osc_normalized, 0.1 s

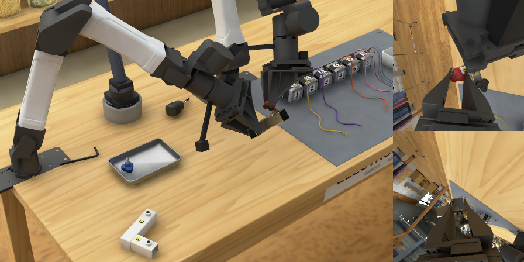R 354 133 96, 42 70 -58, -69 -17 -70, 25. L 346 180 156, 52 -34 -78, -72 31 -62, 28. Camera 1216 -700 986, -63 49 -60, 60 80 2

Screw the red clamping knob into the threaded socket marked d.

[0.000, 0.000, 0.000, 0.000, 0.000, 0.000, 0.61, -0.003, 0.005, -0.001, 0.238, 0.050, -0.263, 0.33]
